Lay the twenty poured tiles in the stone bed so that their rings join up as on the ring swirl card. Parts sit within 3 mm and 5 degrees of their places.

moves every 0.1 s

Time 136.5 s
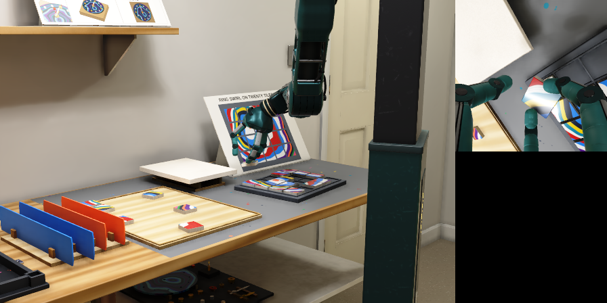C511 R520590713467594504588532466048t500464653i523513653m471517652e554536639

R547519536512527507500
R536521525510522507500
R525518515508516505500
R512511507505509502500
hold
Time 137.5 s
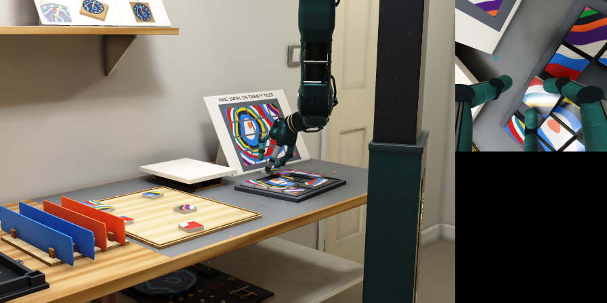C511 R537598726464588530568547444048t500464653i523513653m471517652e560537636

R503509503498509502500
R502511502498507501500
R501510501499503500500
R500508500
R500506500
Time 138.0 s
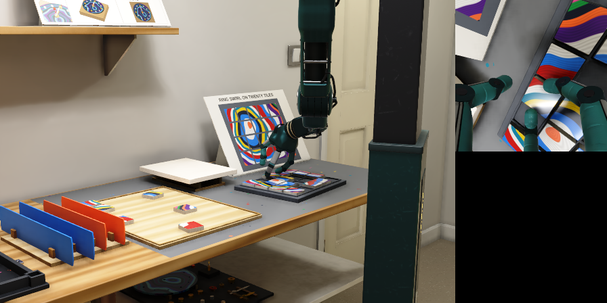C511 R538603727465588531562547437048t500464653i523513653m471517652e560537637

hold
hold
hold
R500500500i501500500m503498500
Ri499500500m500500501
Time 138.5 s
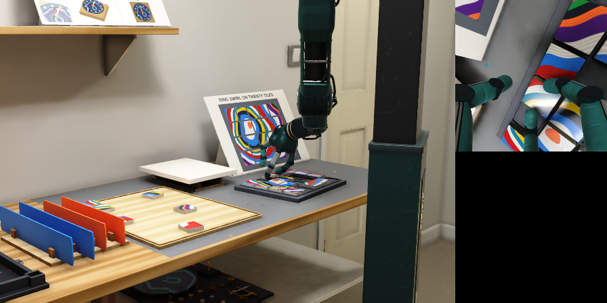C511 R538604727465588531562547437048t500464653i523513653m471517653e560537637

Rt500499500i501501500m499501500
R500498500t500498500i502501500m498501500
R500494500t500497500i503502500m497502499
R497488499500499500500t500499500i506503500m499501500
R481481494496493499500t500502500i507504500
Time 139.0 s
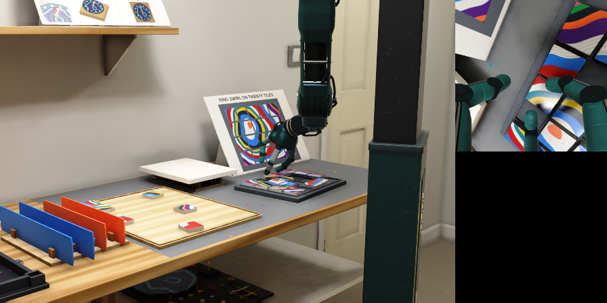C511 R537600727465589530563546438054t500461653i527516653m469518652e559537636

R463476489493486497500
R448474486493484494500
R441477483495485493500
R436483480497488491500
R435489478499490490500
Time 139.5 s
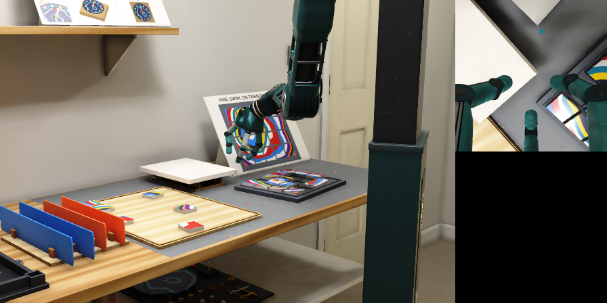C511 R508590717472595514582531452056t500464653i532518653m469518653e550537636

R434493475501491490500
R436496473502492490500
R438499471503492489500
R438500467503492488500
R441501463502492486500
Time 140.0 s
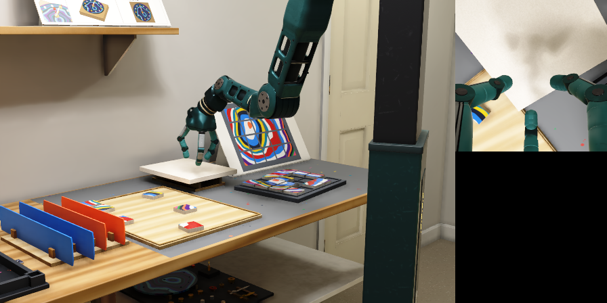C511 R476589702490598515593514466056t500464653i532518653m469518653e535537632

R445503459501491484500
R452507459503491481500
R458513460506491480500
R464520464510490481500
R469523470513488484500
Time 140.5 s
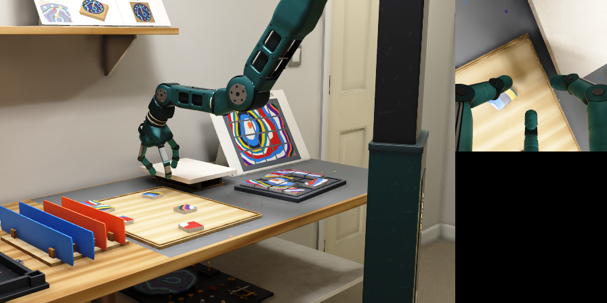C511 R454595682520594527597484482056t500464653i532518653m469518653e516531627

R477520478512489488500
R485513485509492493500
R493506492505496497500
hold
hold
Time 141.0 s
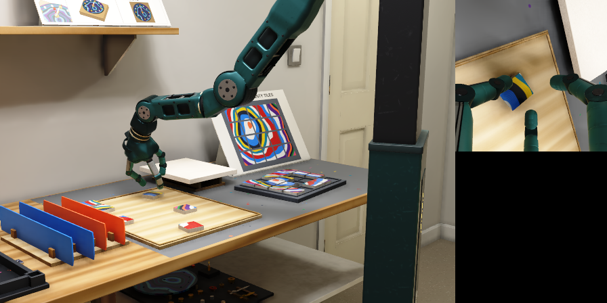C511 R449600676526588540597476489056t500464653i532518653m469518653e508528623

hold
R500505500
R499510499
R500511499499501500500
R500510500
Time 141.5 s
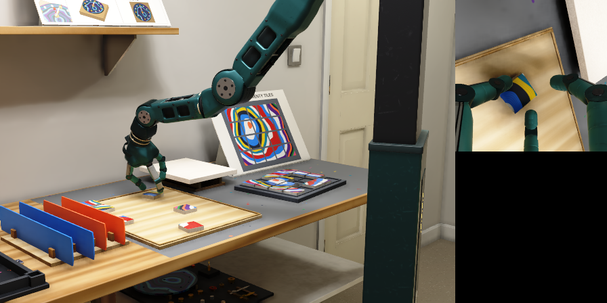C511 R449603676526588539597476489056t500464653i532518653m469518653e507527623

R500508501500500501500
R500506500
R500503500
hold
hold
Rt500509500m507496500
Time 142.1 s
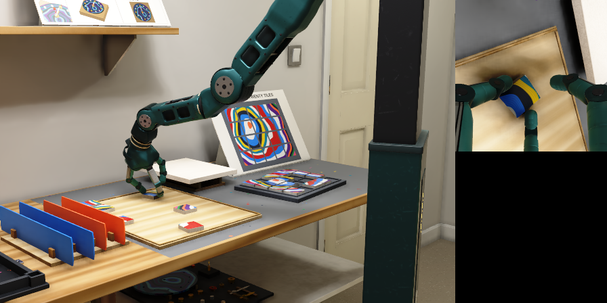C511 R449606676525589539597477489056t500464653i532518653m469518653e506527624

hold
hold
Rt500506499m506497499
Rt500505499m508495499
Rt500505499m510494498
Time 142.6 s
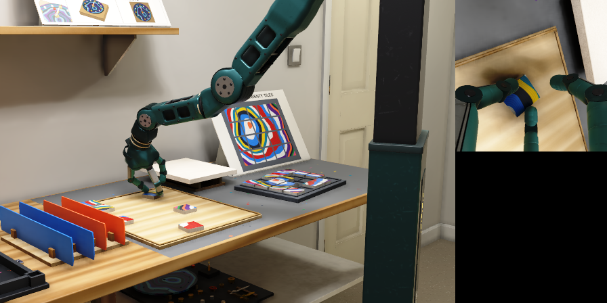C511 R449605676525589539597477489046t500472653i532518653m474515653e506527624

Rt500505498m512493497
Rt500506498m513493496
Rt500507497m514492494
hold
hold
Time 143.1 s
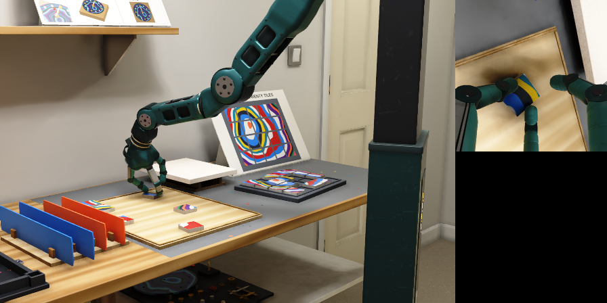C511 R449605676525589539597477489046t500471653i532518653m475514654e506527624

R500496500
R502490501500500498500
R514478505501499492500
R528468510502498485500
R540463514504497480500
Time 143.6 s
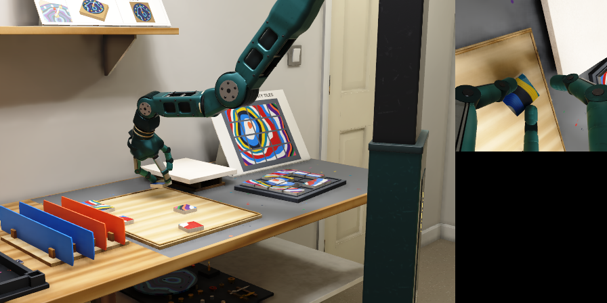C511 R457595679536583541593464490046t500470653i532518653m476514653e509529623

R548463518505495477500
R554470523500493479500
R556479528492491482500
R555489533484488487500
R552497535478484492500
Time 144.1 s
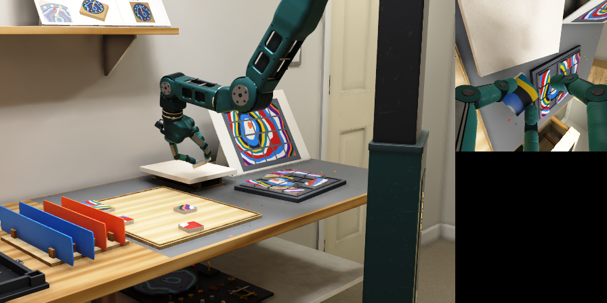C511 R484584693552575541578439512046t500470653i532518653m476514653e518532628

R548501536476481497500
R545502535476478502500
R544503533478474505500
R543504531481471508500
R543506527484470512500
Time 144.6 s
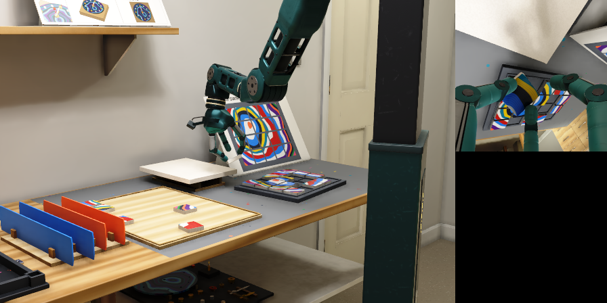C511 R507586710530591528563459566046t500470653i532518653m476514653e529528645

R542510523488470515500
R539514516494471519500
R535518511499472522500
R532520505504475523500
R527520501508478522500
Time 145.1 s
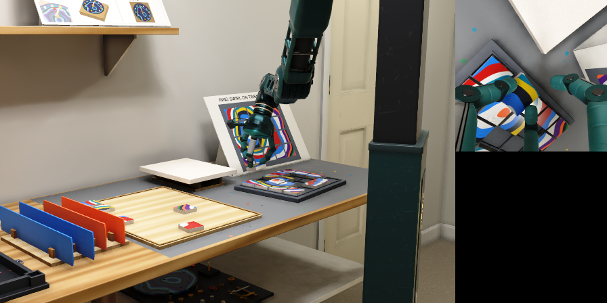C511 R523594717487596526536480591046t500470653i532518653m476514653e546527653

R520517498508484517500
R512511497507489511500
R505505499504494505500
hold
hold
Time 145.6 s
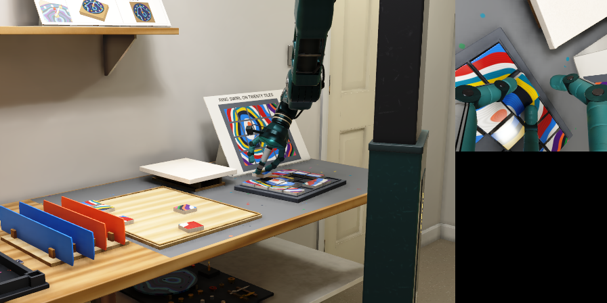C511 R529599716464588530523477595046t500470653i532518653m476514653e554529651

hold
R501504501500501501500
R501509501500502502500
R501511501
R501509501
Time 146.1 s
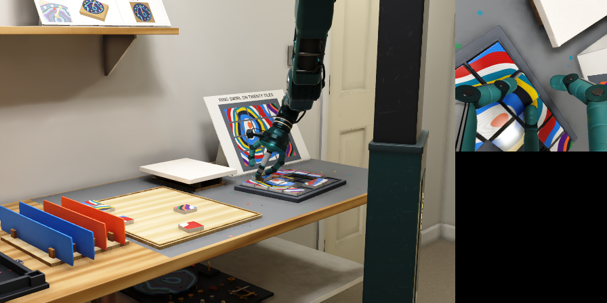C511 R529602716464588531525477594046t500470653i532518653m476514653e554528652

R500507500
R500505500
R500503500
hold
hold
Rt500502500m500500499
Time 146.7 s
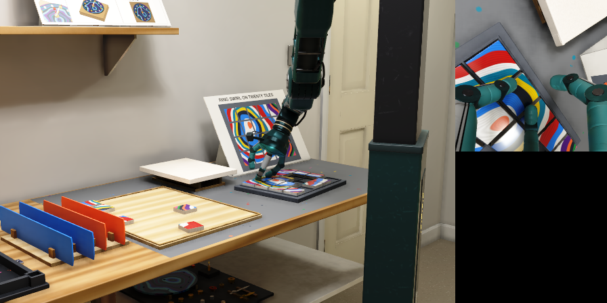C511 R529604717464588531525477594046t500470653i532518653m476514653e554527653

Rt500501500m500500499
Rt500499500m499500500
R500499500t500498500i501501500m499501500
R500494500t500497500i502501500m498501501
R498488500500498500500t500494500i505503500m494504500
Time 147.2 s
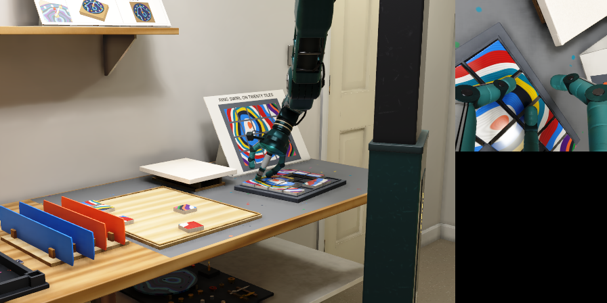C511 R529604717464588531525477594048t500469653i532519653m475514653e554527653

R490483501504487497500i504502500m493504500
R480480503508474493500i501501500
R470479502512464491500i498499500
R464480499514461491500i497498500
R459483493516459491500i496498500
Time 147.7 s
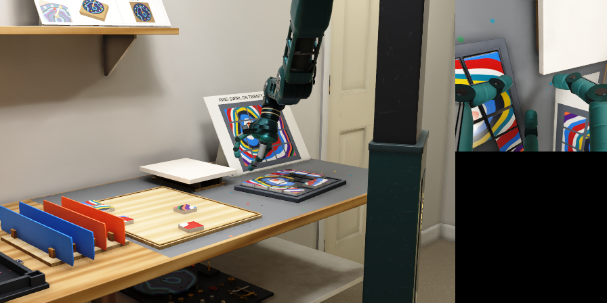C511 R518593717460587527477462590058t500463653i534520653m468518653e546527652

R457486487517460491500
R454490480517460491500
R451493476517460490500
R449496473518460490500
R448498470519461491500
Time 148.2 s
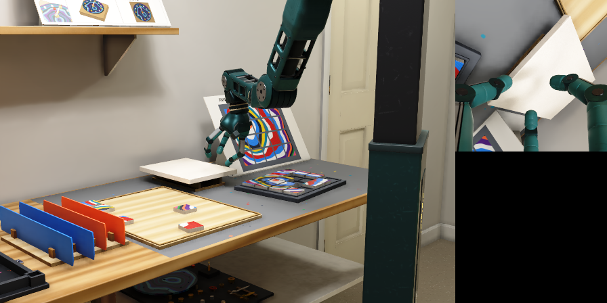C511 R493588706456587523421451536056t500463653i531518653m468518653e534532640

R449499468520461491500
R451498467520461492500
R454498467520461492500
R455498467521462493500
R456498467522462493500
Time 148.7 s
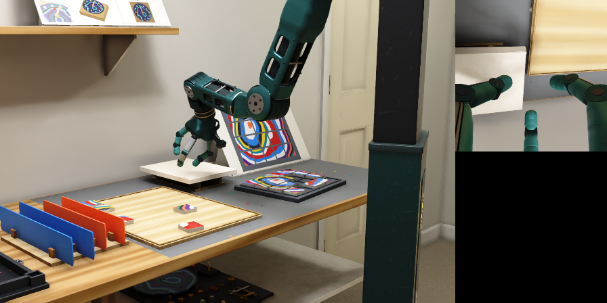C511 R468587689453586523416465458056t500463653i531518653m468518653e528538624

R458498467522462493500
R460498467521462493500
R461498466521462492500
R461500465522462491500
R462503463522462489500
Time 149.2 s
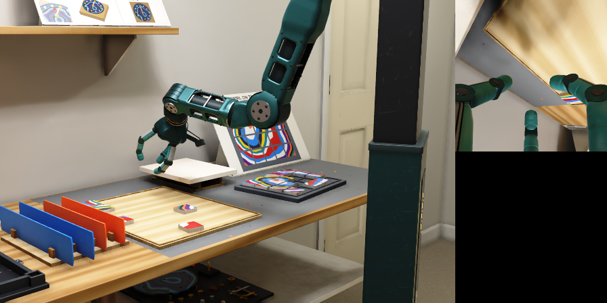C511 R447586671451584522464503407056t500463653i531518653m468518653e528540613

R464506463521463488500
R464507463521463487500
R464511464521464486500
R464514465521464486500
R465519465521465486500
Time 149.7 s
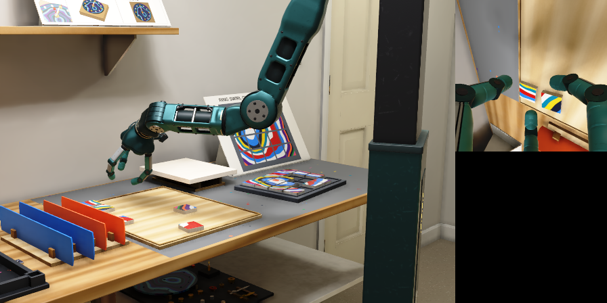C511 R428591652457587524533540414056t500463653i531518653m468518653e522539607

R466521466519467486500
R474519473514474488500
R483515481509481492500
R492509491504490496500
hold
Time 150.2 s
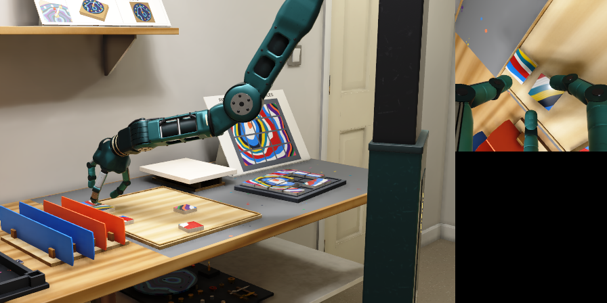C511 R417600640462588528571547448056t500463653i531518653m468518653e513535605

hold
hold
R500500500500500500500
hold
R500503500
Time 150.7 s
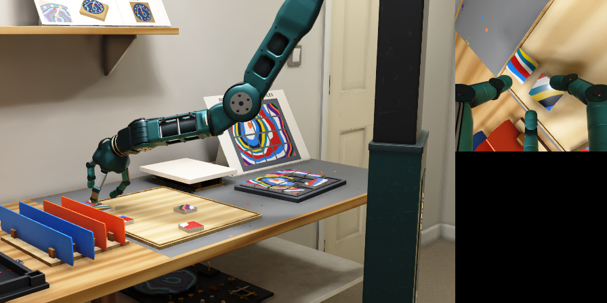C511 R417600640462588528571547448056t500463653i531518653m468518653e513535606

R500507499
R500510499
R500511499
R499510500
R500508500
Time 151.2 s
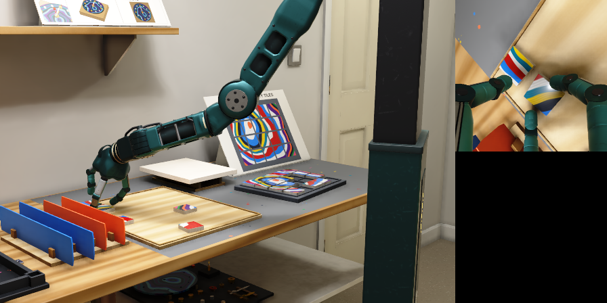C511 R416605639462588528571547448056t500463653i531518653m468518653e510533606

R500505500
hold
hold
hold
Ri492496500m508495500
hold
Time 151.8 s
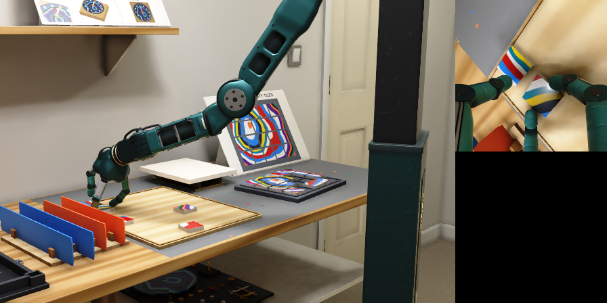C511 R417606639462588528571547448052t500463653i529517653m471517653e509532606

hold
Rt500500499i493496499m505497499
Ri491495498m506496498
Ri489494497m508495497
Ri487493495m510494496
Ri486492494m512493495
Ri484491493m515492494
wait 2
R500496500
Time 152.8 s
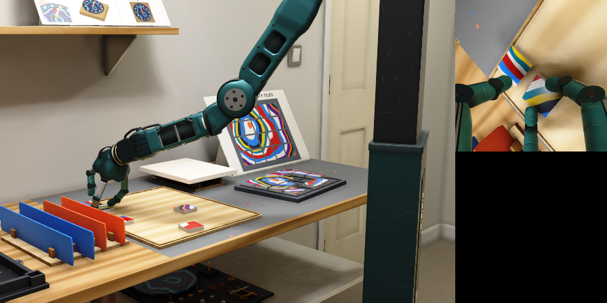C511 R417605639462588528571547447048t500463652i526515654m474515653e509532606

R502490502501501500500
R512480511502506503500
R526473521504512505500
R540470530505517506500
R549471535505521505500
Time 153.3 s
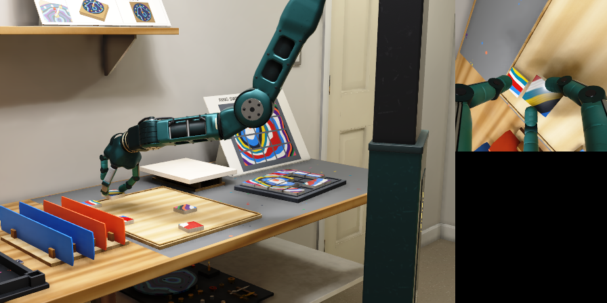C511 R423596646462585536562552442048t500463652i526515654m474515653e522539605

R555477538504522503500
R557483539503522501500
R559491538503521500500
R560496536502520499500
R563499534502520498500
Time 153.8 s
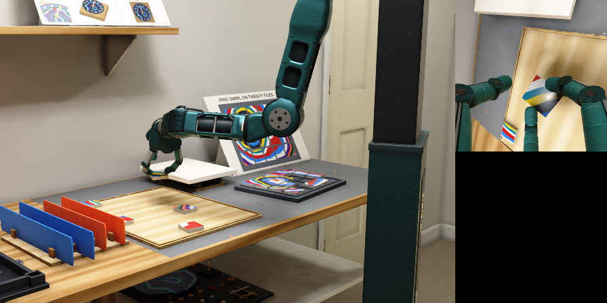C511 R456587667477582553533558425048t500463652i526515654m474515653e538544604

R564500533501520497500
R564502532501520497500
R564502531500520498500
R564502530500521498500
R564501529499521499500
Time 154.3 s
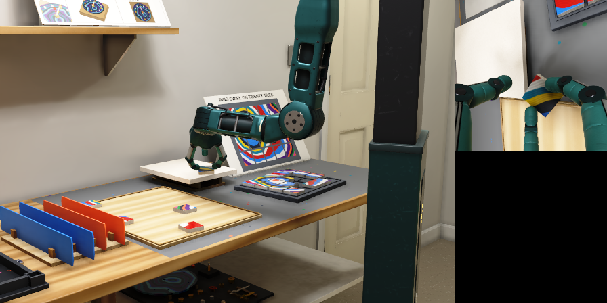C511 R490588684500582557507557418048t500463652i526515654m474515653e548545603

R565501529499522499500
R566501528499522500500
R566501527499522501500
R567502526499521501500
R567504525499521502500
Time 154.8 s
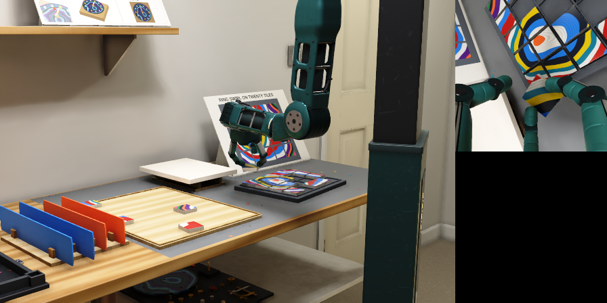C511 R525589698519584550474554420048t500463652i526515654m474515653e550545604

R567507524498521503500
R565512522498520503500
R560518520497517503500
R546519515497513502500
R531516510498509501500
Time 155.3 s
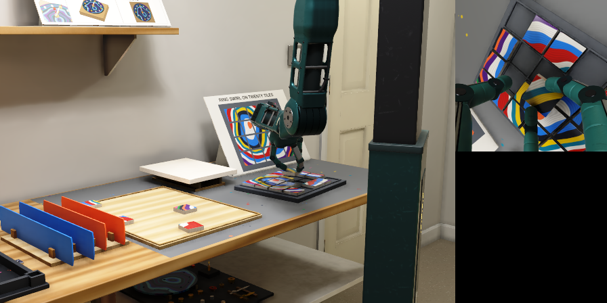C511 R556596709528588538447547430048t500463652i526515654m474515653e550545612

R515509505
R505503502500501500500
hold
hold
R499505500500501501500
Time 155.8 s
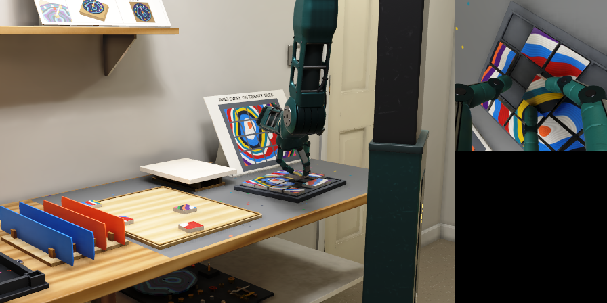C511 R560598710529588536444547431048t500463652i526515654m474515653e550544614

R499509501499502502500
R500511501
R500511501
R500509499
R500505499
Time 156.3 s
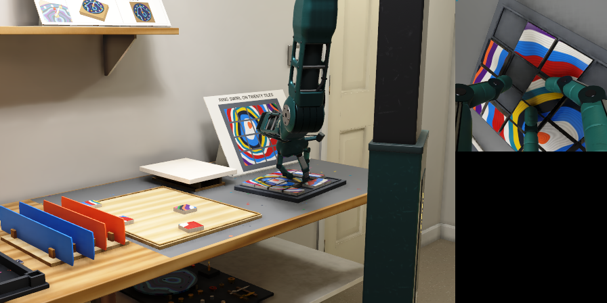C511 R560603710529589535442545432048t500463652i526515654m474515653e550544616

R500503499
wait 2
Ri499499500m501499500
Ri499500500m500500501
R500500500t500499500i501501500m499501500
R500499500t500498500i502501500m498501500
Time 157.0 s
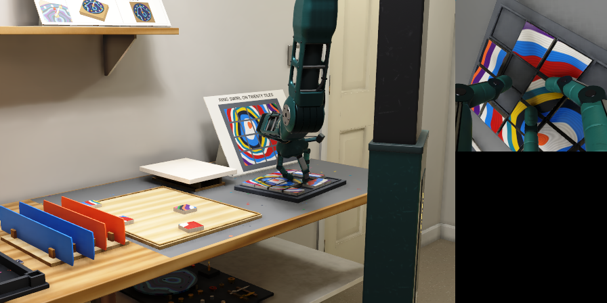C511 R560604710529589535442545432048t500463652i526515654m474515654e550544616

R500494500t500497500i503502500m497502500
R497487498500499500500m497502500
R483480490499495498500t500499500i505503499m495503499
R467475480497490497500t500502500
R455476472495486496500t500503500m498501499
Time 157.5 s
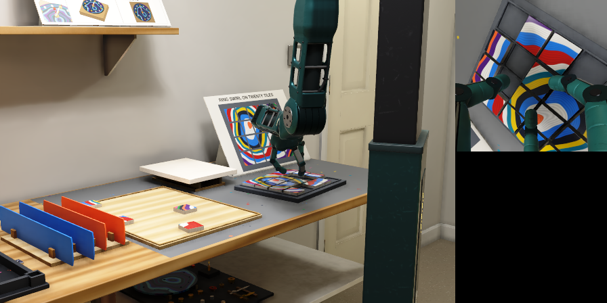C511 R553596706528589536448545427057t500461652i531518653m469518653e550545611

R448479467492483495500
R444485464490481494500
R444491463489480494500
R444495462488479493500i499500500
R444498461488478493500
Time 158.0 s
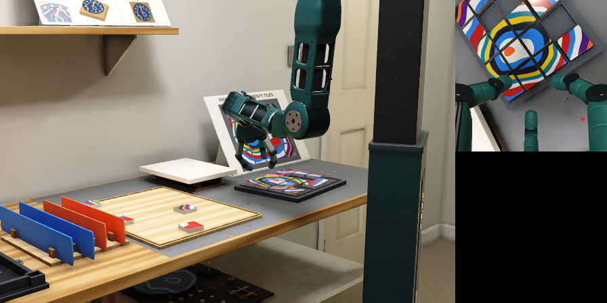C511 R525589687527591530481536409057t500463652i532519653m468518653e550545604

R444499460488477493500
R444501460488477493500
R444501459488476493500
R444502459488476494500
R445502458488476494500
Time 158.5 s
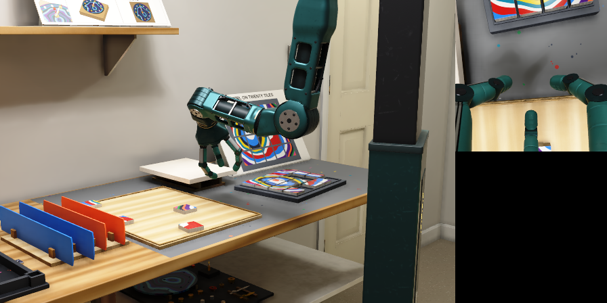C511 R497589665528593524525517405057t500463652i532518653m468518653e543545605

R444501457489476494500
R444501457489476494500
R446501457490476495500
R446502457490476495500
R447503456491475495500
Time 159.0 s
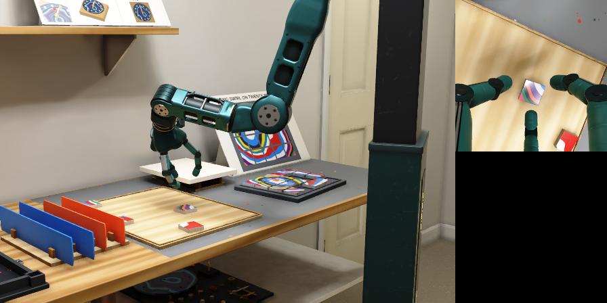C511 R469590643530593520564496423057t500463652i532518653m468518653e527541605

R447506455492475496500
R449510455492474497500
R451515457493474497500
R456519460495475498500
R467518469497480500500
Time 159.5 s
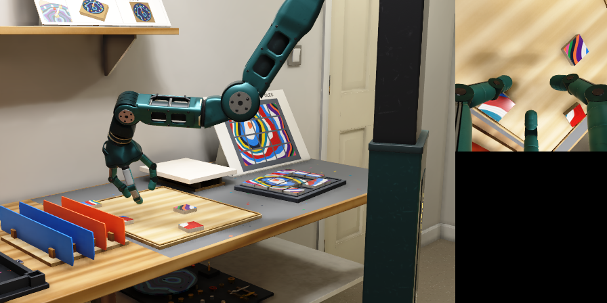C511 R444596620528593523590483460056t500463652i532518653m468518653e509533600

R479515479498486501500
R490509490499492501500
hold
hold
hold
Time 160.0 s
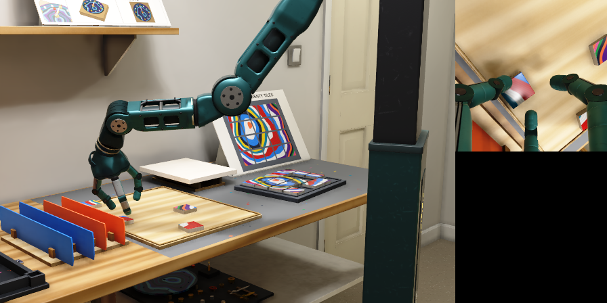C511 R438600614524594525595482474056t500463652i532518653m468518653e505530598

hold
R499505500499501501500
R499509499
R500511500
R500511500
